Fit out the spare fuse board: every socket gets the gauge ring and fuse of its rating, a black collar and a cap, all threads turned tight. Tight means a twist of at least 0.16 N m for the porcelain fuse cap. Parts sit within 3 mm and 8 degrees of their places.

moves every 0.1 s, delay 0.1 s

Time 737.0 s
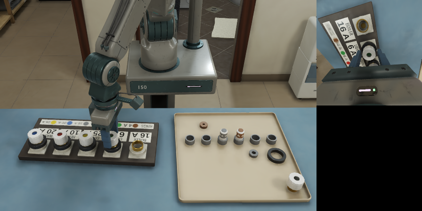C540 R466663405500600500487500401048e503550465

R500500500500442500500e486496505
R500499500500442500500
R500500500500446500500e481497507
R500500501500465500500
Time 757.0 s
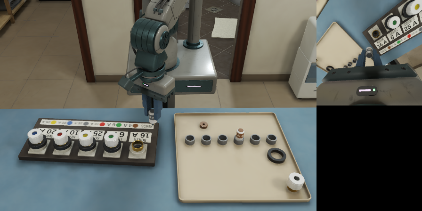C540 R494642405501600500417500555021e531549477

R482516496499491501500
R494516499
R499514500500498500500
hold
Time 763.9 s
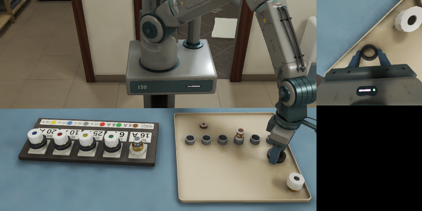C540 R586678402500600500440500420050e561572472

R500500500500500500490
hold
hold
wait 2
R500491500
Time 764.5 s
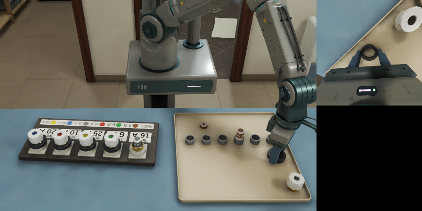C540 R586678402500600500440500420050e561572472

R499479500
R497464500500498500500
R493455501500497500500
R484450501500495500500e483475514
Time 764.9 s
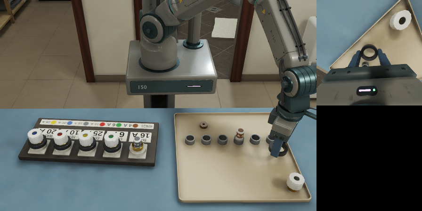C540 R585668402500600500441500419050e559568474

R473452501500493500500
R461463501500492500500
R451475501500492501500
R445487502500492501500
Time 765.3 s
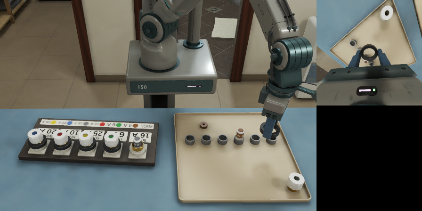C540 R573651402501600500449500414050e550557479

R442495502500492501500
R441499502501493500500e475487501
R442500501500493500500e477489501
R443500502500492500500e477490500
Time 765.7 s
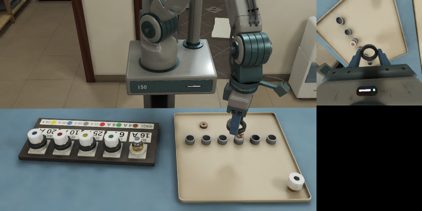C540 R549649402500600500459500409050e538550480

R442500502500492501500
R442500502500493501500
R442500502500493501500
R442500502500492500500
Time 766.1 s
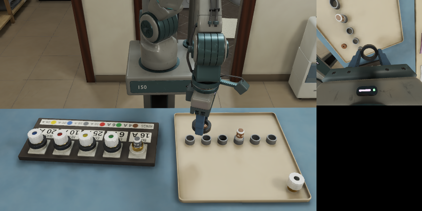C540 R526649403500600500469500405050e528546480

R442500502500492500500
R442500502500492500500e481499494
R443501502500492501500
R446504501500492501500
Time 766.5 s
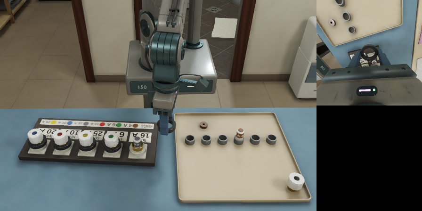C540 R502649403501600500480500402050e519544478

R451507501500493501500
R466512501500494500500
R483516501500496500500
R495517500
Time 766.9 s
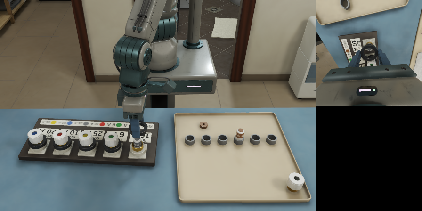C540 R485653404501600500490500401050e512545474

R498514500500499501500
R499508500
hold
hold
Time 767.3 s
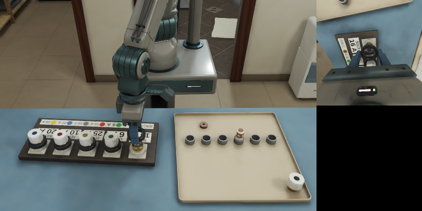C540 R485658404500600500491500400050e512547470

hold
R501505500496500500500
R501511501493500500500
R500516502491500501500
R500517502492500501500
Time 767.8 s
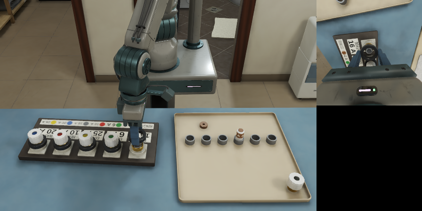C540 R485660404500600495491495401050e511547471

R500515502
R500510501498500500500
R500506498
R500503497
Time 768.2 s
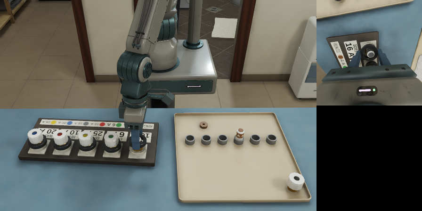C540 R485665404499599488491488401050e510547471

R500502497504500500500
R500502499508500499500
R500502500509500499500e507509487
R500501501507500499500
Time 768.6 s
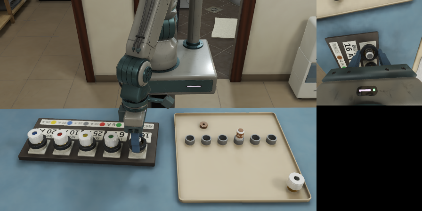C540 R485667403499600493491493401050e511549468

R500500501504500500500
hold
hold
hold
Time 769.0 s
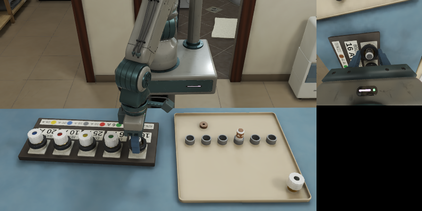C540 R485667404500600500491500400050e513551465

R500503500
R500505500
R500506500
R500504500500500499511
hold
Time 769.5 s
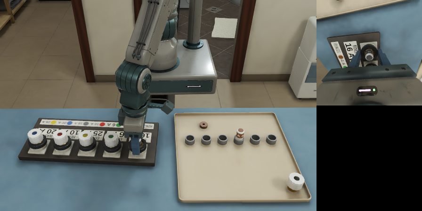C540 R485669404500600500491500400050e512551464

R500501500500500500500
hold
R500499500
R500491500
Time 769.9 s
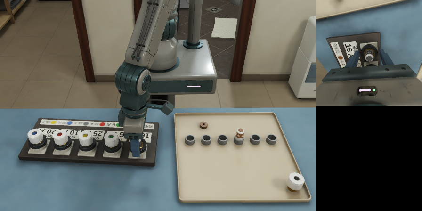C540 R485669404500600500491500400061e512552464

R500482500
R503473499
R507469498500500500490
R522473493500498500500
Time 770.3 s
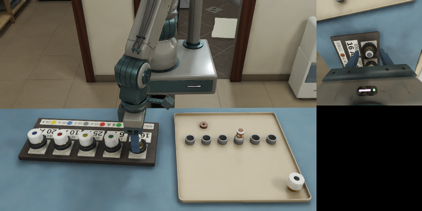C540 R485663404500600500491500400061e512549468

R537482489500496500500
R549491486500494500500e520502502
R552495485500493500500e522505499
R553498484500492500500
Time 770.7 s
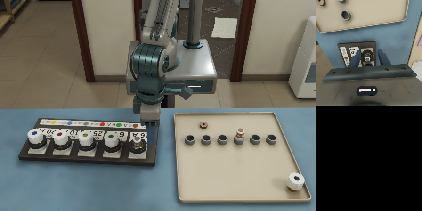C540 R498655400500600499496500400051e517547472

R553500484500492500500
R553500485500492500500
R554500485500491500500
R554500484500491499500
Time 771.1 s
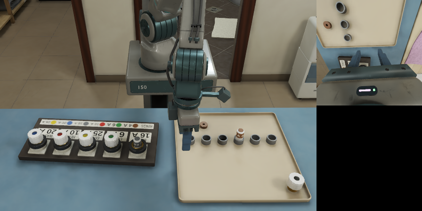C540 R520654394500600500507500400051e525550470

R553500484500492499500e522515491
R553500484500492500500e524517491
R553500484500492500500e523518490
R553500484500491500500
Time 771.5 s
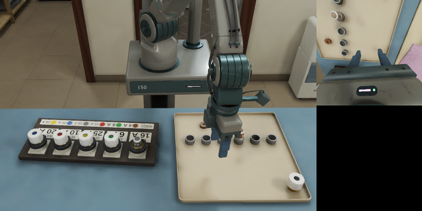C540 R542654388500600500519500402051e534556467

R553500484500491500500
R554500485500491500500
R554501485499492499500
R553503484499492499500
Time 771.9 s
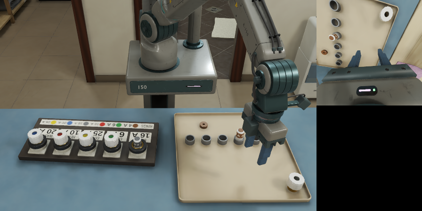C540 R564654381499600501531501405051e542565461

R551506485500492500500
R543514487500493500500e520537484
R532520491500495499500
R517520495
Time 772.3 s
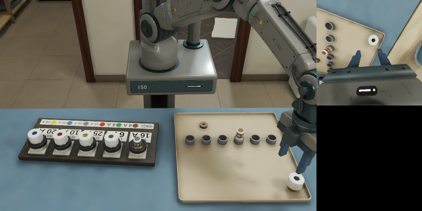C540 R584657376500600500541501409051e550579455

R506516497
R501509499499500500500
hold
hold
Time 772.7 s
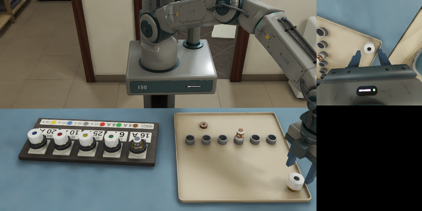C540 R589664374500600500543500410051e552585452

R499499500
R499501500
R499506500
R500512500
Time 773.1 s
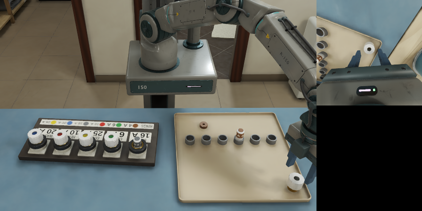C540 R589664374500600500543500410051e553585453

R500518500
R500519500
R499517500
R500512500
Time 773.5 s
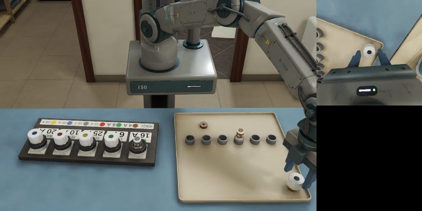C540 R589670374500600500543500410051e553587452

R500506500
hold
hold
R500499500500500500460
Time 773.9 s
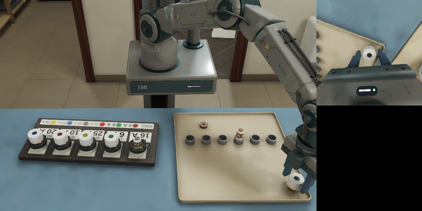C540 R589673374500600500543500410051e553588451

R500500500500500500460
R500500500500500500463
hold
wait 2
R499491500
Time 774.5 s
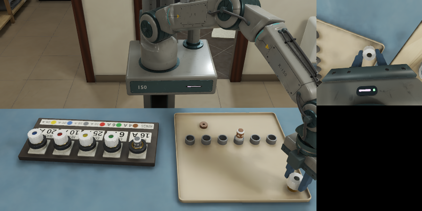C540 R589673374500600500543500410037e553588451

R499480500
R498465501500498500500
R494456502500497500500
R486451504500495500500
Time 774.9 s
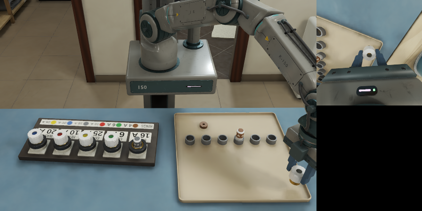C540 R588664374500600500545500410037e552585452

R476453507501494500500e486470513
R465462511501493500500e483465517
R456473513500493500500
R449485515500493500500
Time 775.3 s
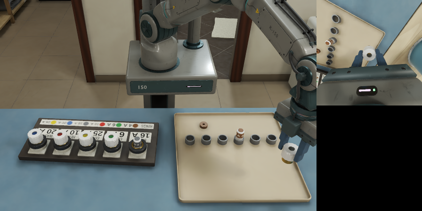C540 R577647377500600500552500415037e547573457

R446493516500493501500
R446498516501493501500
R446499516501493501500
R446500516500493500500e477479514
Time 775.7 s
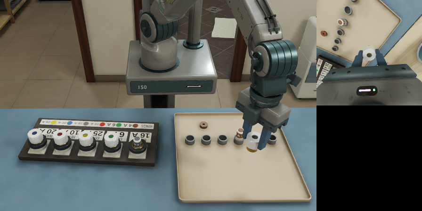C540 R556644383500600500560500420037e536559464

R446500516500493500500
R446500516500493500500
R445500515500493501500
R446500516500493501500
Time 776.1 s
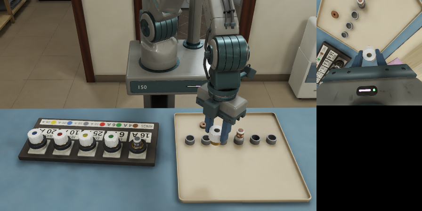C540 R534644390501600500568499427037e525551470

R447499516500493501500
R446500516501493500500
R446500516501493500500e481492509
R446501516500493500500
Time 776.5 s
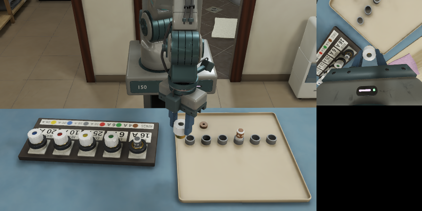C540 R512644396500600500575500434037e515545474

R447501516500493500500
R450503515500493501500
R456507513500493501500
R471512509500494501500
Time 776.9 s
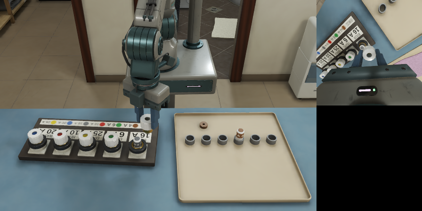C540 R491645402500600500581500442037e507543477

R484516504501496500500
R495517501
R499513500
R500507501
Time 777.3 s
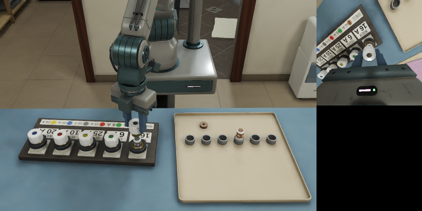C540 R485651403500600501584500446037e504544475

R500503500499500500500
hold
hold
R501504500
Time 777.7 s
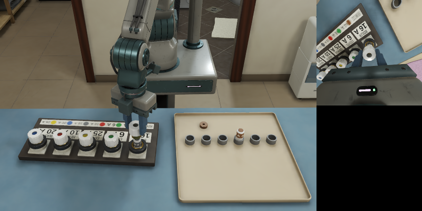C540 R484652404500600500584500446037e504544475

R501508500
R501512500
R501513500
R500513500
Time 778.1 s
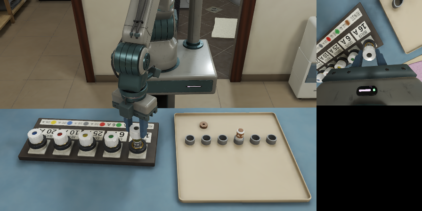C540 R485656404500600500584500446037e504545473

R500512500e496503494
R500509500e494502495
R499507500e494502497
R500505500e495502498
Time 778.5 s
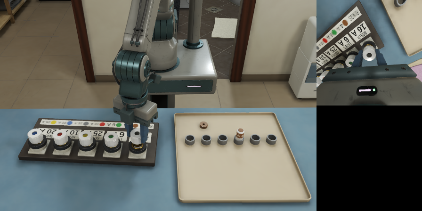C540 R485660404500600500584500446037e503546471

R500504500500504500500e496501498
R501502500500522500500
R500502500500543500500
R500502500500555499500
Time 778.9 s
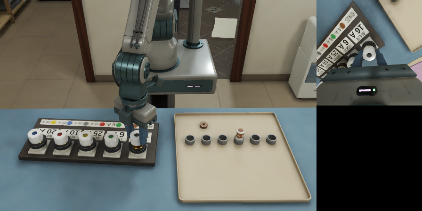C540 R485662403500600500572500431037e502547470

R500502500500558499500
R501502500500558499500e518505496
R501502500500558499500
R501502500500558499500
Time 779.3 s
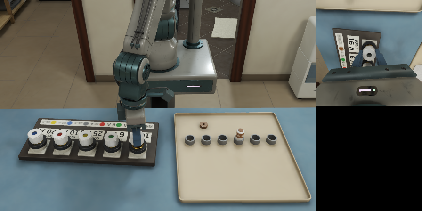C540 R485662404500600500500500400037e508548469

R501502500500558499500
R500502500500558499500e519506495
R500502500499558499500
R500502500500559500500
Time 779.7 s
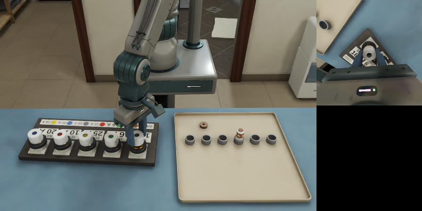C540 R485662404500600500428500430037e514550468

R500502500500559499500
R500502500500558499500e522510493
R500502499500558499500
R500502499500558499500
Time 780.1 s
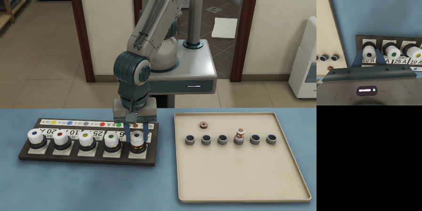C540 R485662404500600500400500504037e522553466

R500502499500558499500
R500502499500558499500e523515493
R500502499499558500500
R500502500499558500500
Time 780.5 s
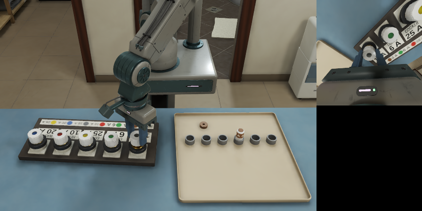C540 R485662404500600501434499575037e531558463

R499502500499558500500e522519492
R499502500499559499500
R499502500499559500500
R499502500499558500500e520521492
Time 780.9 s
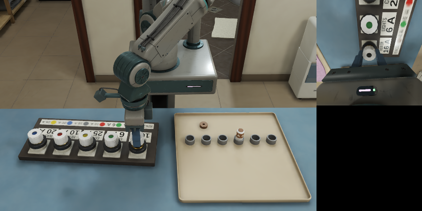C540 R485662403500600500509500600037e540565460

R499502500500558500500
R499502500500558500500
R499502500500558500500e517523493
R500502500500558500500
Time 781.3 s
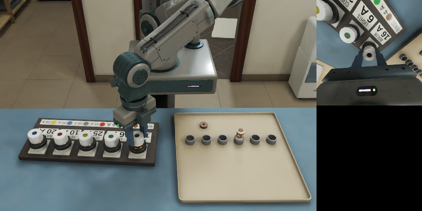C540 R485662403500600500578499562037e547573457

R500502500500558500500
R500502500500558500500e513523493
R500502500500558500500e514527492
R500502500500558500500e514530491
